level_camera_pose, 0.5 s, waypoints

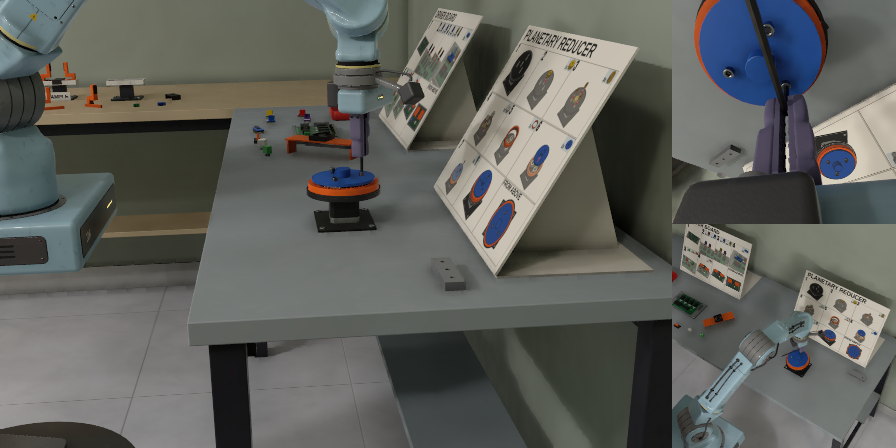R 29 239 1154, 1 100 0, 46 0 89, 3. Camera 349, -1 29 96, 100 2 0
R507560538501600500546500589003

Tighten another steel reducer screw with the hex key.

R507561538501600500545500589000
